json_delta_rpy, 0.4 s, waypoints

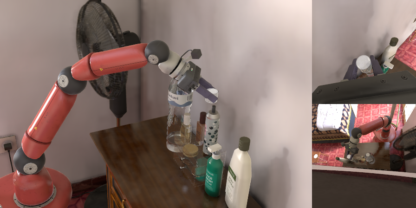R 345 -602 983, 35 -74 -57, -90 -43 0, 36. Camera -714 -1108 1619, 71 49 -50, 57 -82 2

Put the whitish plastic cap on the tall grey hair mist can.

{"arm": {"position": {"x": -2.3, "y": -12.7, "z": -15.6}, "grip": 0.24}}
